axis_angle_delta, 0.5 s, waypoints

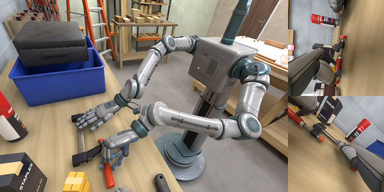R 754 63 -21, 22 0 -98, 98 -4 22, 27, tips 55 104 75, 27 141 91, 4 150 98, -18 142 92, -40 120 81. L 771 260 19, 43 52 -74, -88 42 -21, 0, tips 18 -38 119, 15 -74 123, 7 -32 73, -8 -29 66, -17 -31 57. Camera 802 468 470, -40 -68 -61, -89 44 9

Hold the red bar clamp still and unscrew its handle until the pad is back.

right position: -0.1 0.0 -0.5; rotation: 0.15 0.99 0.00 1.4; gripper: 2.3; thumb: 0.0 0.0 0.0; index: 0.0 0.0 0.0; middle: 0.0 -0.7 0.8; ring: 0.0 0.0 0.0; little: 0.1 0.0 0.0
left position: 0.1 -0.2 -0.2; rotation: -0.07 -1.00 -0.07 5.7; gripper: 0.0; thumb: 0.3 -3.2 -1.9; index: 0.8 4.9 -1.8; middle: 0.0 -0.1 0.5; ring: 0.0 -0.1 0.3; little: 0.0 0.0 0.5
